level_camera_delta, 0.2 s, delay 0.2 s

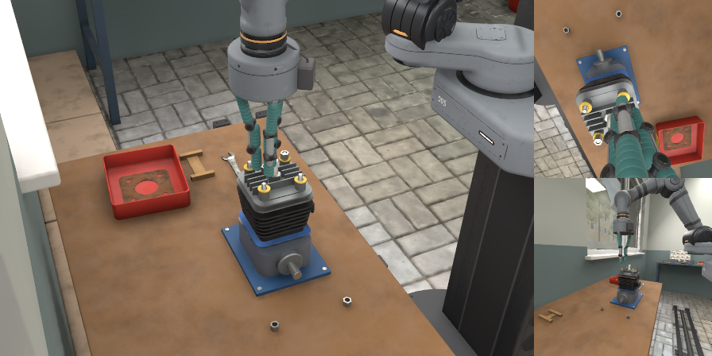R -4 622 853, 1 100 0, -64 1 -76, 12. Base. Camera 852, 0 61 80, 100 0 0

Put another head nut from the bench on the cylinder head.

R497529502500495501488
